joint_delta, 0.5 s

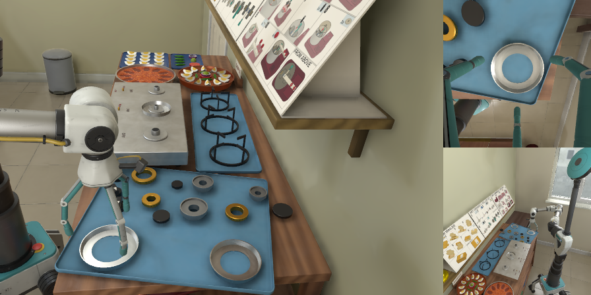R joints 82 136 -90 116 -86 79 -47, 129 -589 67, 0 0 -100, -90 -44 0, 141, tips 0 -77 199, 67 38 200, -67 39 200. Torso joints 306. Base. Camera -122 -1160 665, 61 59 -53, 72 -69 8

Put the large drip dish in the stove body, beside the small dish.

R503490467495484472504501t500500500i500500500 B500500500
